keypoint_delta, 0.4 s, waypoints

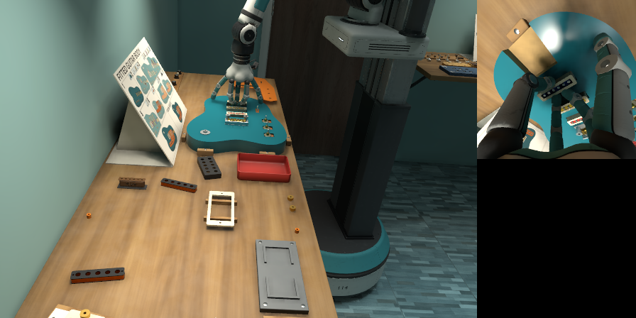R 34 543 1406, -3 100 2, 0 2 -100, 17, tips 0 -17 146, 89 -29 145, 10 13 146, -10 13 146, -89 -29 145. Base. Camera 600, 4 49 87, 100 -7 0

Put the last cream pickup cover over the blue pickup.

R500500500500500505500500496t500499500i500500500m501500500r499500500l500500500 B500500500
